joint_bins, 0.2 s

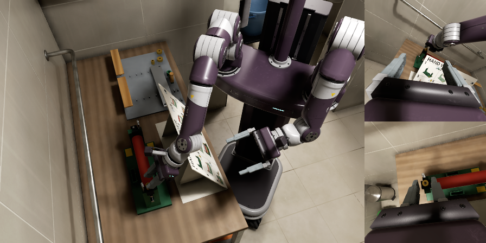R joints -9 31 39 71 -69 34 -68, 594 -225 220, 44 -45 -78, -72 -70 1, 32. L joints -3 -3 52 114 -51 -60 -145, 446 16 344, 62 -71 -32, -63 -70 34, 94. Torso joints 803. Base. Camera 942 119 1170, -52 -31 -80, -47 88 -3

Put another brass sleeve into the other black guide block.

131 121 129 134 127 128 127 87 128 128 128 128 128 128 128 255 128 128 128 128
